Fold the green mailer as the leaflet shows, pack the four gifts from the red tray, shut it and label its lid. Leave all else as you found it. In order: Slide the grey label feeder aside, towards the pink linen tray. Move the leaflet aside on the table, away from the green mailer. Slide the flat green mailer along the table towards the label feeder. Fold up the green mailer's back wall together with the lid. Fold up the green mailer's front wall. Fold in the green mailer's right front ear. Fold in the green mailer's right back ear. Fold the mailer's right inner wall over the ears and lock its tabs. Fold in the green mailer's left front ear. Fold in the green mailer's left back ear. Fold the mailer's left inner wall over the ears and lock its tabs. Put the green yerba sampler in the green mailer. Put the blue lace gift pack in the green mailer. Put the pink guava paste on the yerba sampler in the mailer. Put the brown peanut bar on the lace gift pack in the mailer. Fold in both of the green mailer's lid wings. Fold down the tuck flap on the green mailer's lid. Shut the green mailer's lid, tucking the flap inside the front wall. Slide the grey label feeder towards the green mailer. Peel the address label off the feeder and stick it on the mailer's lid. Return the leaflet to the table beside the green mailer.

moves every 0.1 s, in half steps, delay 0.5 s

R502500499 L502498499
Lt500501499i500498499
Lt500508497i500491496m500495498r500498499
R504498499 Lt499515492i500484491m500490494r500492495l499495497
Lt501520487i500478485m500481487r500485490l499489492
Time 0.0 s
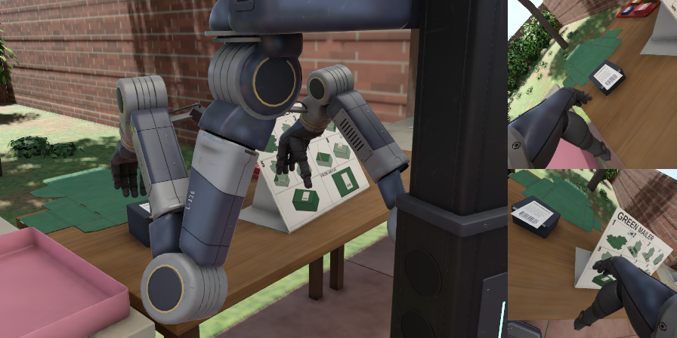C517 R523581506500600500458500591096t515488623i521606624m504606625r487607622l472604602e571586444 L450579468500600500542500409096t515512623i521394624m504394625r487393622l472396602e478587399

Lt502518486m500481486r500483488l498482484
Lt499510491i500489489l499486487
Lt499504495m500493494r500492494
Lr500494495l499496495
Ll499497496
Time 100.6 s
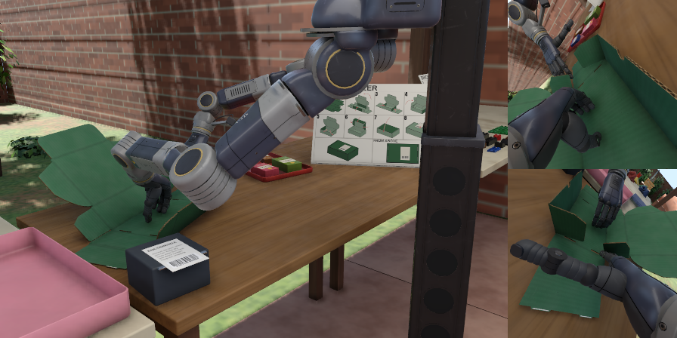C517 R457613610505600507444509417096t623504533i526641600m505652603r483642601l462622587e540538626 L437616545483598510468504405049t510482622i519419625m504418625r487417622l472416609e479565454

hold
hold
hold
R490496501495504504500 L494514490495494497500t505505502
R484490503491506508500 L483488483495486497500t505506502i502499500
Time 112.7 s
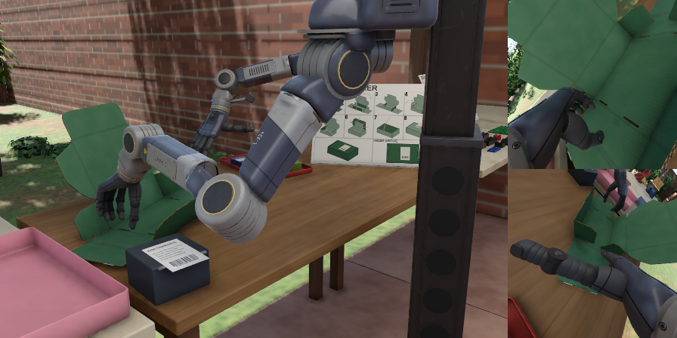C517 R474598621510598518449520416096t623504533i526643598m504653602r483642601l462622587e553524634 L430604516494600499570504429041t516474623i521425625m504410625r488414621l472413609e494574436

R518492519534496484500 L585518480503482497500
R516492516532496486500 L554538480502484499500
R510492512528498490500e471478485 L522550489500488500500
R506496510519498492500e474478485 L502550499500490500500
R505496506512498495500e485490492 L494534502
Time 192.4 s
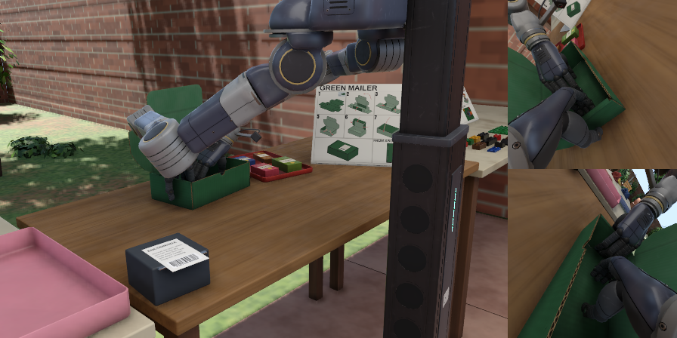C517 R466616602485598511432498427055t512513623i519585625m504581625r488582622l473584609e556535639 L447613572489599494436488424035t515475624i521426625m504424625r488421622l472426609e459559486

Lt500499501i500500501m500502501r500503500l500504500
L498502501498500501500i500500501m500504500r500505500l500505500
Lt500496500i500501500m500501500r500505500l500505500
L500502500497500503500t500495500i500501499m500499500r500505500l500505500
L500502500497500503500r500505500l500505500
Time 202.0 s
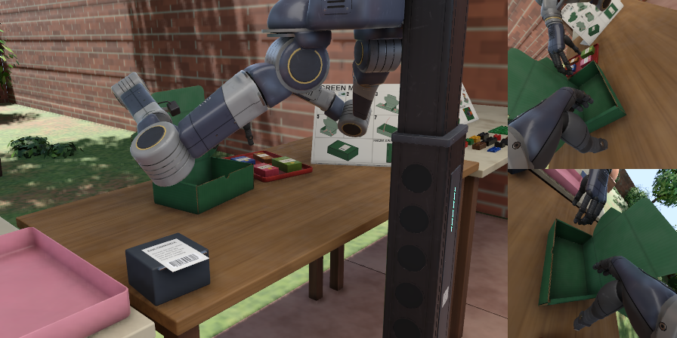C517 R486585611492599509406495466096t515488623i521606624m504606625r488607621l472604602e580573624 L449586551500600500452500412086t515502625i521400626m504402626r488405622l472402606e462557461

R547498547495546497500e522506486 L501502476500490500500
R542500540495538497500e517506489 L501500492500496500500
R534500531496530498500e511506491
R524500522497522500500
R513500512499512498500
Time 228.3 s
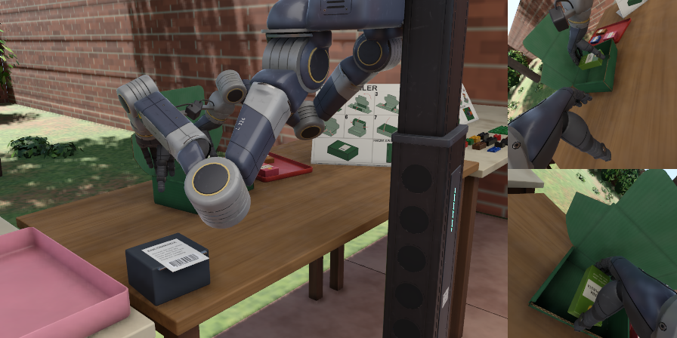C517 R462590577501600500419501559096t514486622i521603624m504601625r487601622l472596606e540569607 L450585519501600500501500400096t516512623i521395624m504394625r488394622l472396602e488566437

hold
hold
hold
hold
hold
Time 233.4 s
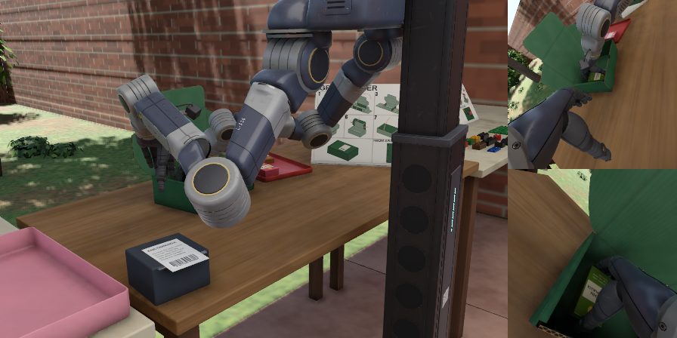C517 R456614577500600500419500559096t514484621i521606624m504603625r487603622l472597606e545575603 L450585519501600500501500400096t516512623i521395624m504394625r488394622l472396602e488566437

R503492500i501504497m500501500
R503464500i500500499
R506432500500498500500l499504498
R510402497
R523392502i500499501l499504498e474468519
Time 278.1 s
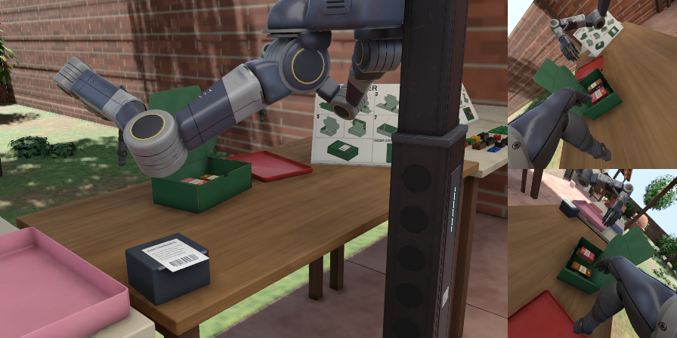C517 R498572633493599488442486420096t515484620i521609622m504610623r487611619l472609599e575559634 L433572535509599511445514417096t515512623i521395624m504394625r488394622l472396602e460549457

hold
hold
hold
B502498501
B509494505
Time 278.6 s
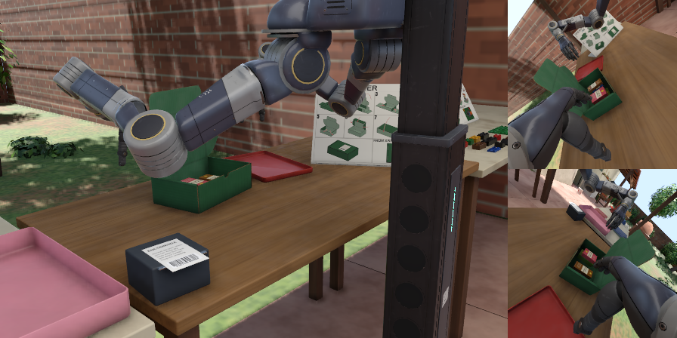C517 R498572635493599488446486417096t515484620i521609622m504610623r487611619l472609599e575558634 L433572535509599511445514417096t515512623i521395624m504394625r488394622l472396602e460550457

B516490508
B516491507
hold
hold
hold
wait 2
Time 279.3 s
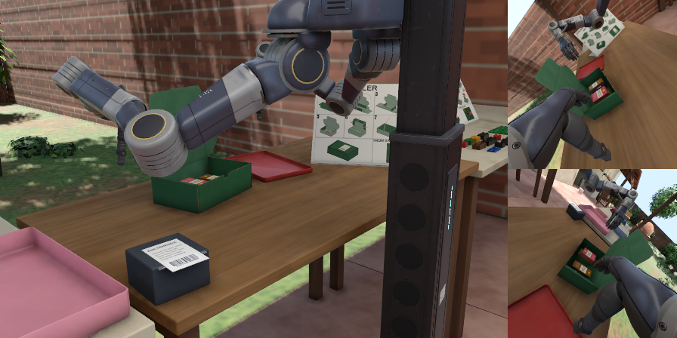C517 R496572637493599488447486416096t515484620i521609622m504610623r487611619l472609599e571558638 L431572536509599511447514417096t515512623i521395624m504394625r488394622l472396602e459549459

hold
hold
hold
hold
hold
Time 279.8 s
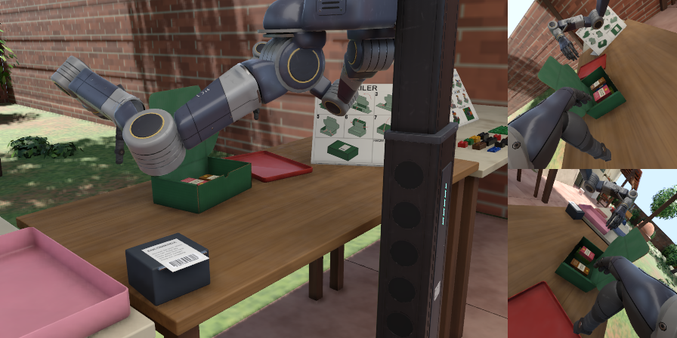C517 R494572638493599488447486416096t515484620i521609622m504610623r487611619l472609599e570558640 L430572537509599511447514416096t515512623i521395624m504394625r488394622l472396602e458550460

hold
hold
hold
hold
hold
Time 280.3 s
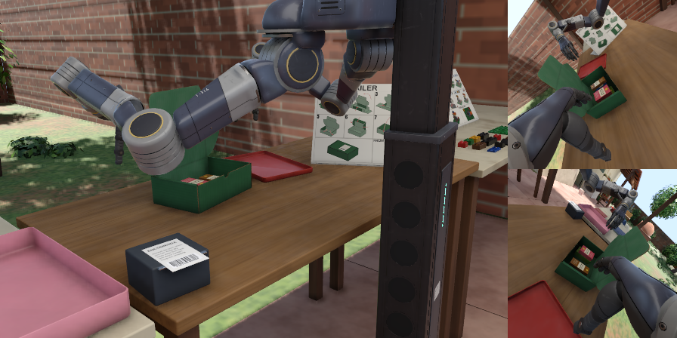C517 R494572639493599488447486416096t515484620i521609622m504610623r487611619l472609599e570558640 L430572538509599511447514416096t515512623i521395624m504394625r488394622l472396602e458550461

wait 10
Re502492506
Re514478514
Re522466520
Re524462522
Re521462522
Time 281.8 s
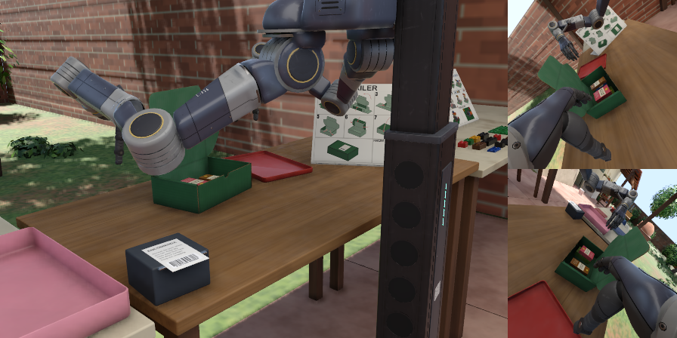C517 R494572639493599488447486416096t515484620i521609622m504610623r487611619l472609599e570558640 L430572538509599511447514416096t515512623i521395624m504394625r488394622l472396602e458550461

Re514466517
hold
hold
hold
hold
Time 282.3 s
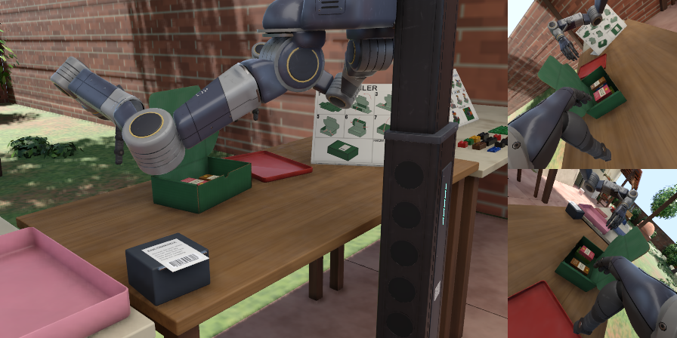C517 R494572639494599488447486416096t515484620i521609622m504610623r487611619l472609599e576550645 L430572538509599511447514416096t515512623i521395624m504394625r488394622l472396602e458550461

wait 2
Li501491496m500512501r500507501l500509504
Li502493497m500515501r499510502l500512506
Li502492496m500515500r499510501
Li502491495m500510499r500508500l500507503
Li501489494l500505502
Li501488493m500503500r500505499l500503501
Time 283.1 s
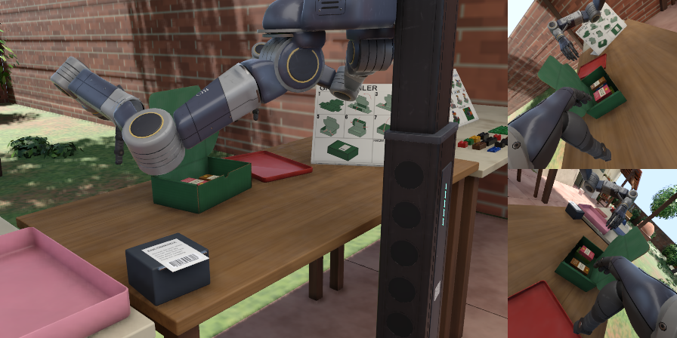C517 R494572639493599488447486416096t515484620i521609622m504610623r487611619l472609599e577548646 L430572538509599511447514416096t515512623i521394624m504394625r488394622l472396602e458550461

Li501489492r500505499
Li501491493r500505499
Li501493495
Ll500498499
hold
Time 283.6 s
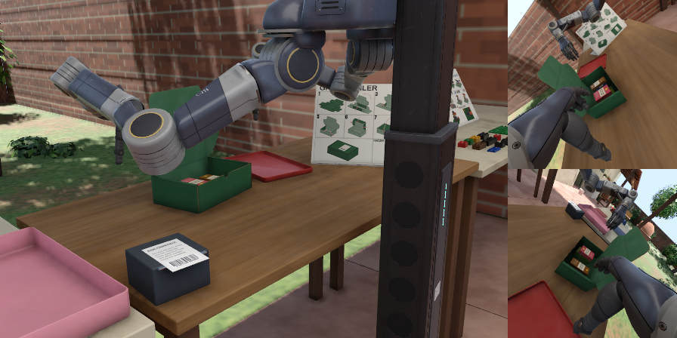C517 R494572639493599488447486416096t515484620i521609622m504610623r487611619l472609599e577548646 L430572538509599511447514416096t515512623i523381618m504412625r487407623l472409609e458550461

hold
Rt501507503i500498501m500496501r500495501l499498501 Ll499496499
Rt501508503i502505498m500495501r499495502l498498501
Rt501508503i502505498m500495501r499495501l498497502
Rm500495501r500495501l498498501 Ll499500500
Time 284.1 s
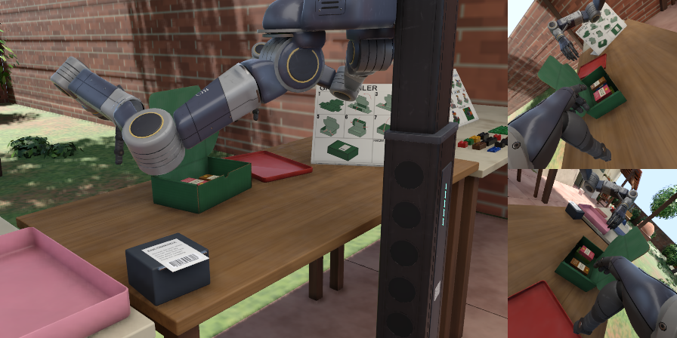C517 R494572639493599488447486416096t515484620i521609622m504610623r487611619l472609599e577548646 L430572538509599511447514416096t515513623i525367608m504413625r487412622l473412610e458550461

Rt500502501i501505498m500495501r500495501l498498501 Ll500501500
Ri500505498m500495501r500495501l499498501
Rt500499500i500505498m500495501r500495501
Rt500498500i500505498m500495501r500495501
Ri501505497m500495500r500495501l501499501
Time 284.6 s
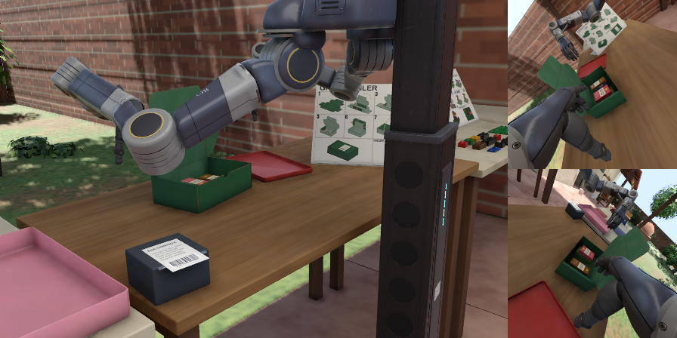C517 R494572639493599488447486416096t516492624i523614620m504605624r487604621l470606601e577548646 L430572538509599511447514416096t515513623i525367608m504413625r487412622l472410609e458550461

Rt500498499m500495500r500495501
Rt499497499m500495500r501495501l500499501
Ri500504497m500495500l500499501
R503500500i501510493m500493500r501495499l501494503 L501498502
R503498510500502500500r500496499l502492504 L496498514501502502500
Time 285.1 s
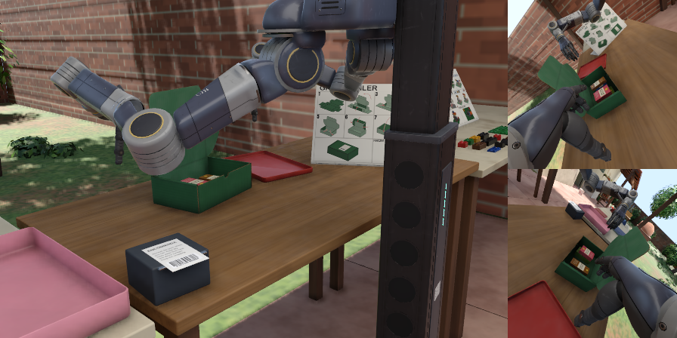C517 R494572639493599488447486416096t516491624i523621617m504598626r487597622l469604602e577548646 L430572538509599511447514416096t515513623i525367608m504413625r487412622l473411609e458550461

R501498520500504500500r500496499l503491504 L489498527
R488500523l502492503 L480500530
R477500519l502494502 L477500522
R482498510 L482500510
R494498502 L494498502
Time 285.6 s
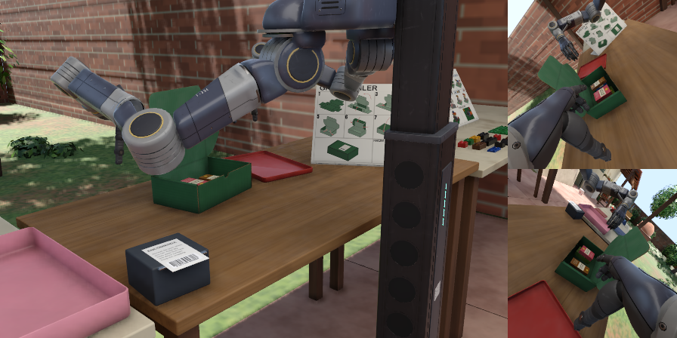C517 R494572640493599488447486417096t515487623i525631610m504588626r488589622l470598606e577548646 L429572539509599511446514417096t515513623i525367608m504413625r487413622l473411609e458549462

L502498499
hold
hold
hold
R484500527500488500500 L469500503500512500500
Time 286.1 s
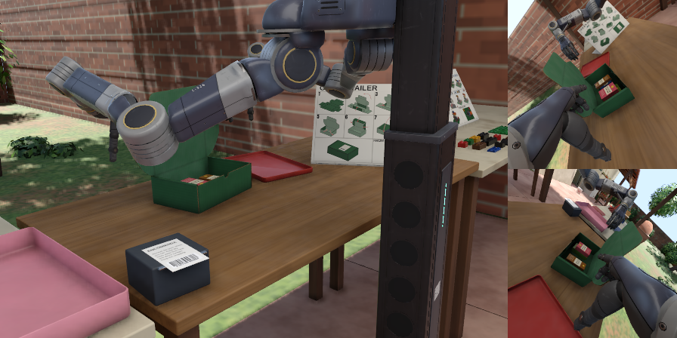C517 R490572644493599487446486417096t515487623i525633608m504587626r488587622l473590609e573546647 L424572545509599511446514417096t515513623i525367608m504413625r487413622l473411609e455547467

R466500550500478500500e420448505 L440500509500522500500
R452500548500478500500 L433500526500522500500
R446500535500484500500 L443500535500516500500
R452498509500490500500 L471496540498510501500
R463498484 L498496541498506501500
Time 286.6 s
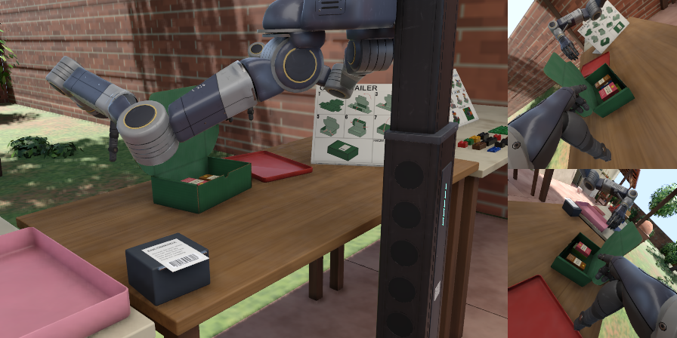C517 R489572647494599488449486415096t515487623i525633608m504587626r488587622l473590609e569544647 L422572545509599511443514419096t515513623i525367608m504413625r487413622l473411609e453545470

R474498467501502502500 L518498540
R482498460501508502500 L527498535501496502500
R499500467502522499500 L533500517500480503500e505528456
R514500473502536499500e572536517 L533500496498462501500e513542419
R525498474500544500500 L535500483500456500500e520546412
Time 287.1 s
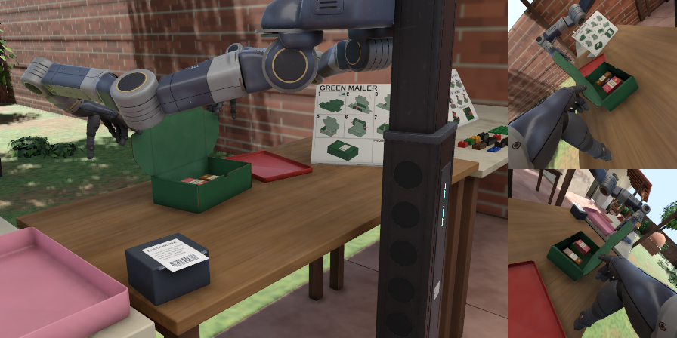C517 R476572654496599486460485409096t515487623i525633608m504587626r488587622l473590609e550533645 L410572553511599509433514427096t515513623i525367608m504413625r487413622l473411609e447534489

R528496474500546500500 L538496483502456499500
R528498474500544500500 L538496486500456500500
R526498472500544500500i499501498 L537498487500456500500
R524498469500544500500i498505495m501499499 L538500489500456500500i499498498m500499500
R523498468500544500500i497505495 L539500491500456500500i498495495m501499500
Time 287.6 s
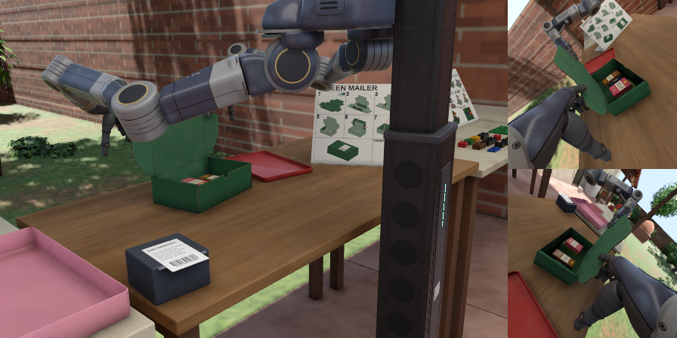C517 R475573645493599489440487421096t515487623i525633608m504587626r488587622l473590609e562541647 L418573558507599511451513414096t515513623i525367608m504413625r487413622l473411609e450542478

R520498465500544500500i496505495e550516491 L540498495500456500500i497495495m502499500e529518457
R516498463500544500500i494505495m502499499e542508494 L541498499500456500500i496495495m503499500
R513496463500544500500i494505495m503499500e532506494 L539498503500456500500i495495495m503499500
R510496463500544500500e519506495 L539498506500456500500i496495495m503500500
R506496461500544500500m503500501e507504496 L538498507500456500500i497495495
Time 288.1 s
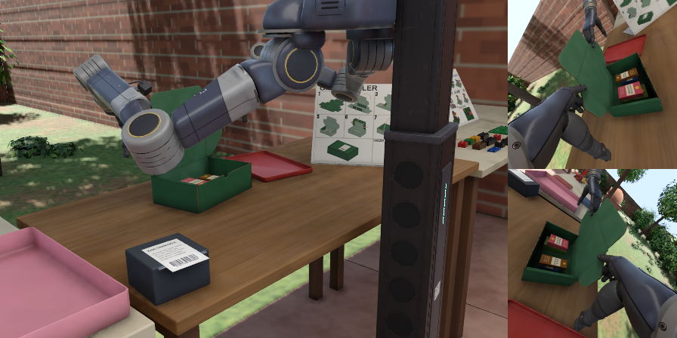C517 R482572638489599493413487453096t515487623i526633608m503587625r488587622l473590609e581550645 L427572555502599513490513401096t515513623i526367608m503413625r487413622l473411609e459552462

R503498461498544501500i499505495m502500501e496504498 L539498512500456500500i499496495
R500498453498538501500i501505495m501499501 L544498518502460499500i500497496m500502500
R498496444500532500500i503505495m499499501 L550498526502468499500m499504500
R491498442500522500500i505504495m498499500 L548498532500478500500i500497497m498504500
R486498449500512500500i505502497 L541498533500486500500m498501500
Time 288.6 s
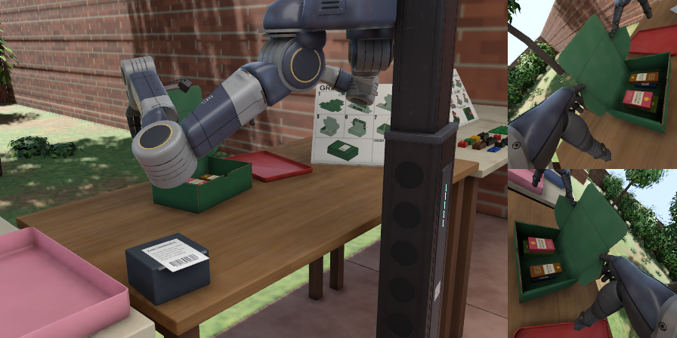C517 R485572629488599499401487488096t515487623i523634607m505587625r488587622l473590609e589552644 L436572555496599512528513405096t515513623i524363605m505412625r487413622l473411609e464554455

R496490485500500500500i501498502m499502499 L513490510500500500500m499498500
R512480524500490500500i498498502m501504498 L483480480499512498500m501494500
R515458537500486500500i498498502m503506498e524468513 L473456471499514498500m503491500
R512436529500488500500i498498501m504506498 L476436478500512500500m505491500
R504434517500492500500m504504500 L487434490m505494500
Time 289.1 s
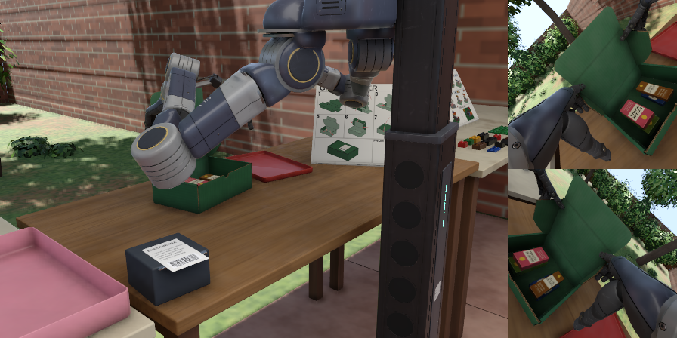C517 R483572615487599502403487519096t515487623i527638604m503585626r488587622l473590609e580554643 L448572562493599512556514418096t515512623i523361602m503417625r487413622l473411609e461556463

R501444510m501499501 L492444496500504500500m502501500e478458505
R500464503i500503497m498496501 L497464500m498505500
Rm497496501 Lm497506500
R502496499 L503496497
Lm499502500
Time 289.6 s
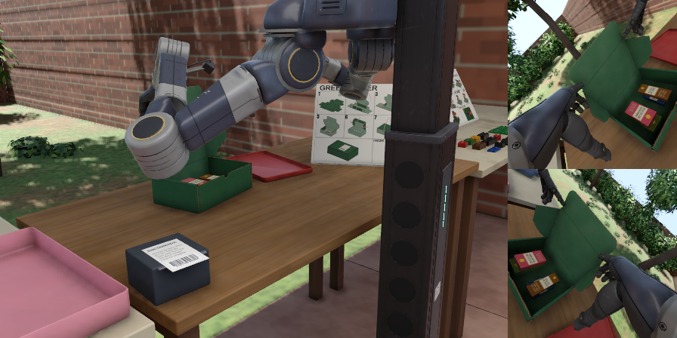C517 R485560622486599501401486510096t515487623i524632609m506591624r488587622l473590609e583546647 L443560558494599512548513413096t515512623i523360601m507407625r487413622l473411609e458549460

Rm500499500
hold
R502496496500500497500t500503501i499493505m500505500r500505500l500504499
R496474483499506490500t500511501i497465516 L517506501503494503500
R487446466499516483500i497466514 L535514507505486506500
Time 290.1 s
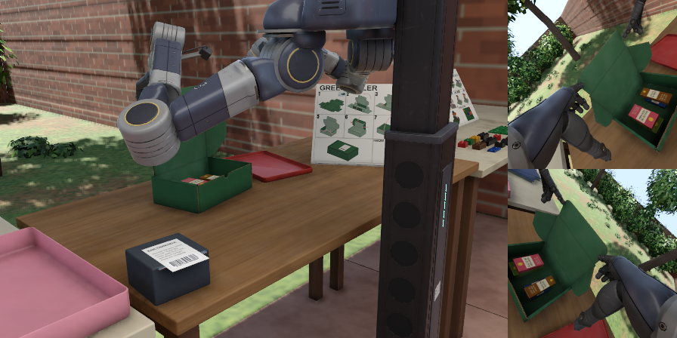C517 R485555622487599501401487510096t515487623i524631610m504588625r488587622l473590609e582543648 L443555558495599512547513413096t516512623i523360601m505412625r487413622l473411609e457545460

R467430455499522483500t500507500i498475507e397400508 L550522513509482508500
R446426454500526487500t500505500i499489500 L558530519513478510500
R418442475499524493500t500509501i500501500m500498500 L557534530516480513500
R396462501499520498500t500503500i500498500m500500501 L554536539516482513500
R385480513500524500500m500500501e410462461 L540536542516488513500
R383492513501530502500m500501500e409464451 L528534542515494511500
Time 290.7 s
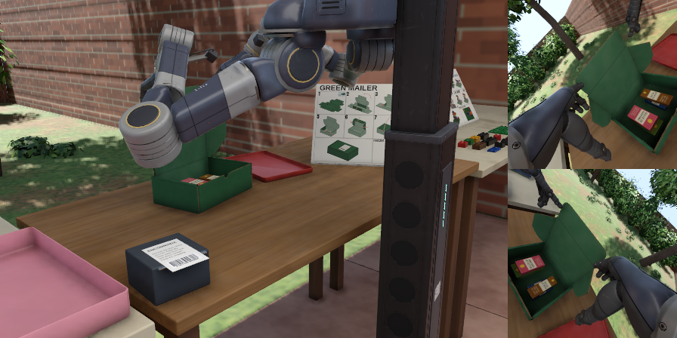C517 R483547618495600501402495517082t515498624i521598626m504592625r488592622l473594608e568529650 L447557559491599514553517417096t515512623i523360601m504413625r487413622l473411609e458548461

R385502506501536502500e407472440 L519530539512496511500
R391508501501538502500e409478430 L511528538512498511500
R417518492503530503500 L504526539512500511500
R447528484503518503500 L501526538511502509500
R476538484501508502500 L501522536508502509500e508512512
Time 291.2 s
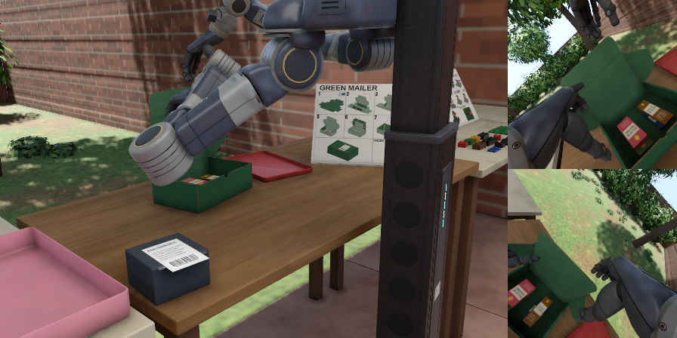C517 R457536615501600500408501540075t515502624i521592625m504592626r488592622l473594608e540514641 L460567569477594526562534429096t515512623i523360601m504413625r487413622l473411609e461560471

R494544490 L500518528506502508500e503506510
R500530494 L500510518
R503512497
hold
hold
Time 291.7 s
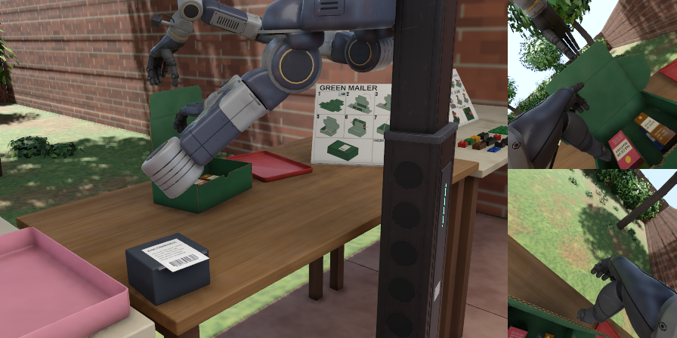C517 R434540612500600500422500562075t515502624i521592625m504592625r488592622l473594608e524512627 L461574580469588535559547434096t515512623i523360601m504413625r487413622l473411609e464566476

R503500500
L503500500
hold
hold
R521498488 L502502499
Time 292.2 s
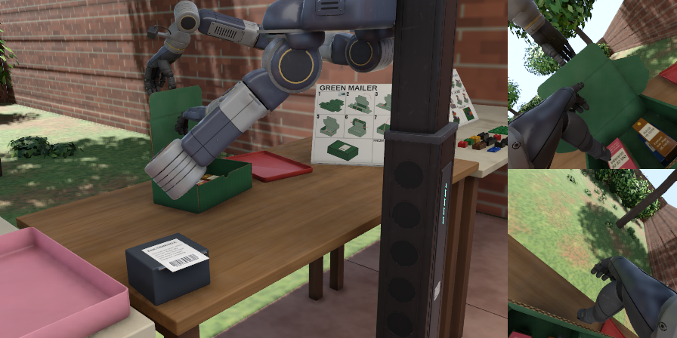C517 R433546611500600500422500562075t515502624i521592625m504592625r488592622l473594608e524515627 L461576584467587537557550435096t515512623i523360601m504413625r487413622l473411609e464567477

R541498474501500502500 L502504499
R548498470503500503500 L502506499
R546500471503500503500e516498516 L501506502
R546506471504500505500 L500506500
R544514471505500506500t500496500 L498508501
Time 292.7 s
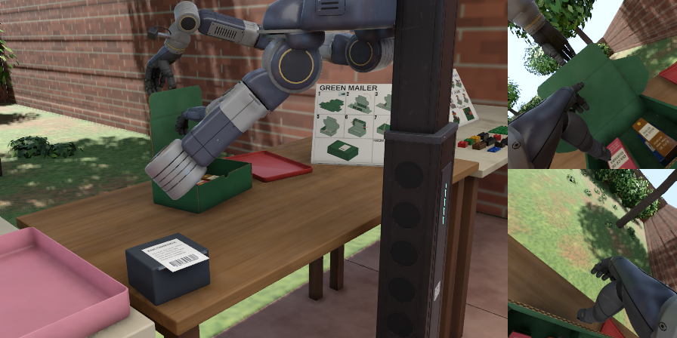C517 R435546610500600500422500562075t515502624i521592625m504592625r488592622l473594608e524515628 L461577584467587537557550435096t515512623i523360601m504413625r487413622l473411609e464567477

R541526474506500508500t499491500 L497508503499498498500
R535536476509498511500t499488500 L497508503
R529544481509498511500t499486499 L496510501
R520552486508500509500t499484499 L495512504i500501501
R512542492505500506500t499483498e505518503 L506532510496494498500
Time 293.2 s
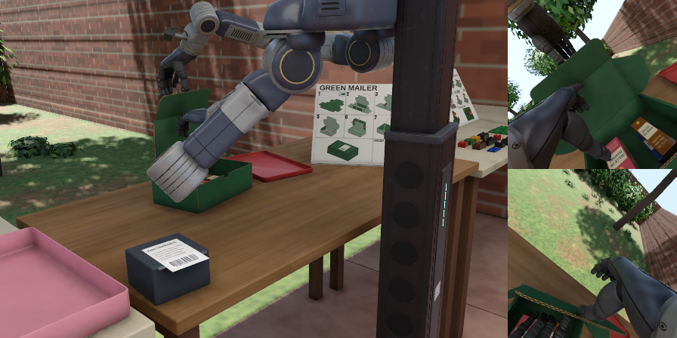C517 R446546603495600504422494563067t516510625i521592625m504592625r488592622l473594608e529516633 L461578584466586538556551435096t515512623i523359600m504413625r487413622l473411609e465568476

R509532495504498502500t499484498e504508502 L519546516497490500500e507514518
R506528498505498503500t499483498 L519550510496492498500e518520519
R502522499505500506500 L515548503e522522505
R493526504505500506500t500495499 L513540494i500499499e516516494
R482532510508500509500t500501500 L514526491e509506492
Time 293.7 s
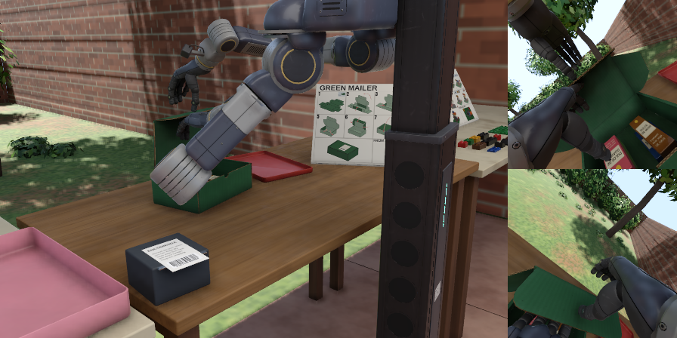C517 R451554599486598511423482562070t515507625i521592625m504592625r488592622l473594608e532521635 L462582585466586538558551437096t515512623i523360602m504413625r487413622l473411609e467571476

R476534515509500511500t501505501 L510514494
R477530517508500509500t501507501
R486520512505500506500t501508501
R494508505t501508501 L502500499t499502499
Rt501507501 Lt500501499
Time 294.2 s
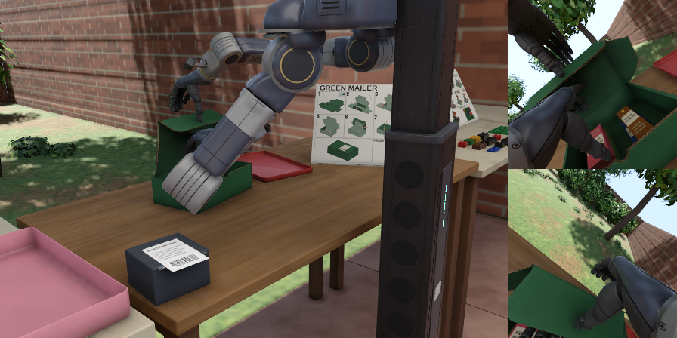C517 R450561600481597515424476560087t514490623i521592625m504592625r488592622l473594608e532524635 L466594585465587536560550438096t515512623i523360602m504413625r487413622l473411609e472575477

Rt501506500 Lt500498500
R498504501t501505500 Lt500496501
Rt501504500 Lt500496502
Lt500499501
R501498502t501508501i500495500m500496500r500497500l500496501 L500494500t500496501i499514512m500503500r500503500l500503500
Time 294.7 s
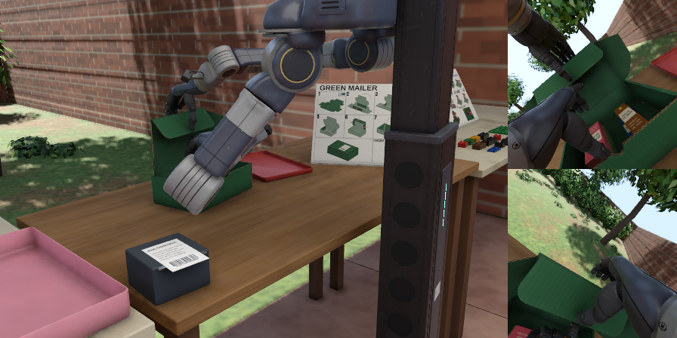C517 R447565602477596518425471560078t515499624i521592625m504592625r488592622l473594608e532526635 L466594585465587535560550438096t515511623i523360601m504413625r487413622l473411609e472575477

R506484498497500497500t500508501i500494500m500495500r500496500 L497470503t500489500i498546524
R509468495495500491500i500494500m500495500l500496501 L494448500502500499500t500489500m500503500r500503500
R507458496494500490500t500503500i500495500m500495500r500496500l500496501e497474500 L497450469499502490500t500491500
R503454500494502492500t500502500i500498500m500499500r500495500e496470498 L499464430496504480500t500492500i500517502e487470435
R494454505494502492500t500512499i500494500m500497500e493472495 L494478409494506474500t500496500i500512501e491460406
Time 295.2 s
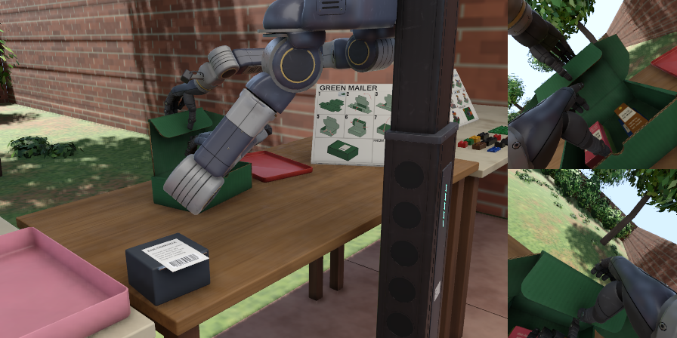C517 R447565602477596518425471559072t515504624i521591625m504592625r488592622l473593608e532526635 L466594585465587535560550438096t515507625i522362604m504413625r487413622l473411609e472575477

R487456506495500491500t501522497i500489499m500495499l500499500 L487490407493510470500i500505500
R483458511495500494500m500494499 L471490420492512465500t500498500i500503500
R483462514493500495500t500491500i500504500m500499500 L457488434493514464500t500501500i500498500
R495470531490494498500t499483502m500502501 L452484449496516464500t500493500i500503500m500503500
R513478549484490500500 L452482459500516466500t500498500m500501500
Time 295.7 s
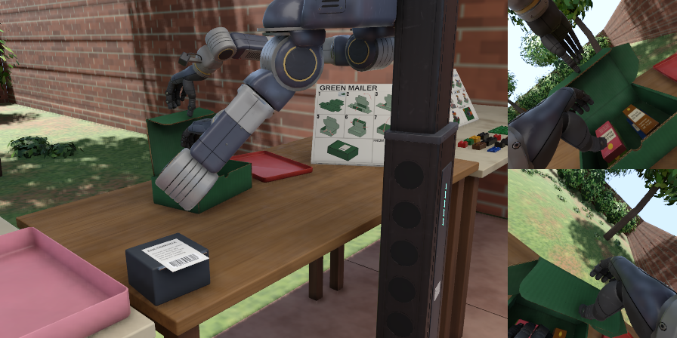C517 R448554602485598512424481562058t515511624i521583625m504586625r488585622l473586610e531520635 L465584573478591534564540435063t515492625i521412626m504416625r487416622l473414609e469569465

R529484565481486503500e564516545 L452480465503516466500t500492500i500504500m500502500e499424462
R539488574480484504500e579524551 L450480469503516466500t500502500i500501500m500499500e504474483
R547490578481482505500e586534546 L447478471506518466500e504518505
R553494584478478505500e590544539 L441480474507522465500e491532526
R559496592475474505500e590550529 L431478477507524462500m500499500
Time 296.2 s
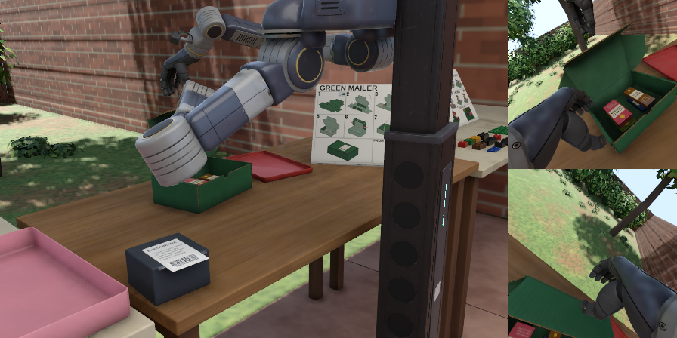C517 R445545609489599503421490560056t515512624i521583625m504583625r488584622l473586609e534518637 L455581555512595530563516424057t515488625i521416626m504418625r487416622l473414609e469544441

R557500586470472505500e574552516 L421478493507522465500
R545504569465468506500e545548504 L414480510506516474500
R529532546463468505500e520556493 L415488533503510485500
R514570522463468505500e499568483 L420496554
R501598507464472504500e488568476 L439500570
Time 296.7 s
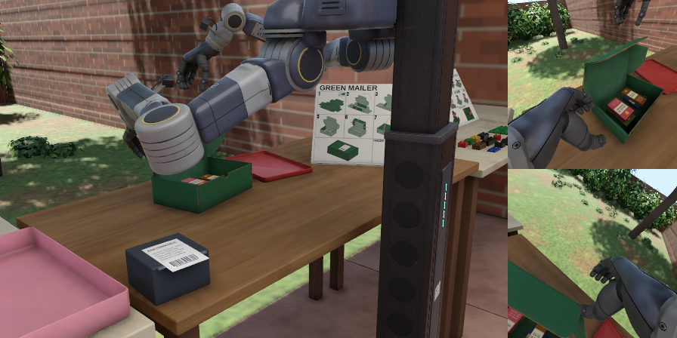C517 R458543630487597480410497544058t515510624i521583625m504583626r488584622l473586609e558528648 L439575547547583529552501414058t515490625i521417626m504417625r487416622l473414609e467544443

R496606501469476503500 L459500579
R499592498479482502500 L487502571
R500566497486488502500 L510500555
R500536497493494501500 L516498531501498502500
R499514496 L510498512
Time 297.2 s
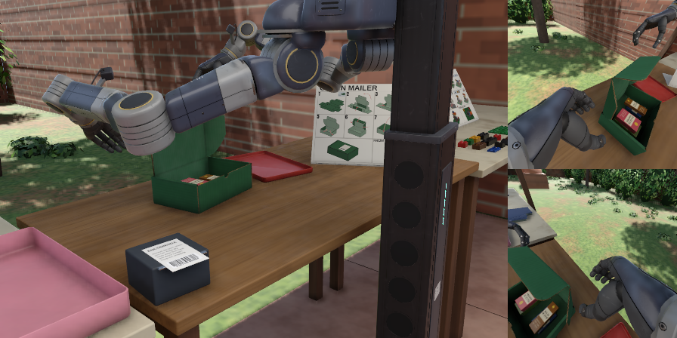C517 R464553640492585448402502519058t515510624i521583625m504583626r488584622l473586609e564540647 L419571556560575526543497410058t515490625i521417626m504417625r487416622l473414609e454541462

R500504497500500500500 L504500502
R502500499
hold
hold
R503498469499500498500 L531498508499500498500
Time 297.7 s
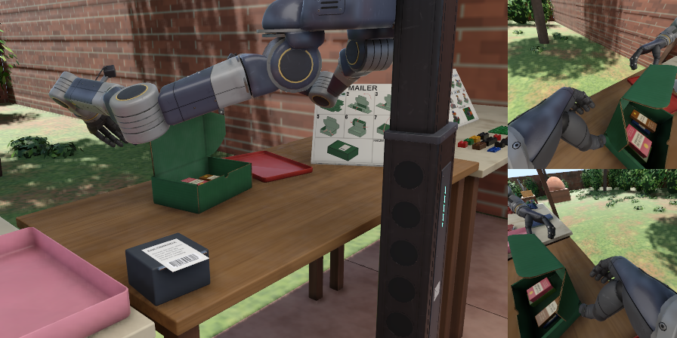C517 R464572640498575434400503507058t515510624i521583625m504583626r488584622l473586609e560552642 L418572571560575527544497410058t515490625i521417626m504417625r487416622l473414609e450539476

R501496442 L557498518497500497500e504500483
R501496436 L559496521500500500500
R498496442501500502500e506512495 L551496523
R490498448503500503500e499506496 L543498529503500503500
R484500456503500503500e492506494 L536498533
R488500471t502502500e490504495 L522500523503500503500t501498499
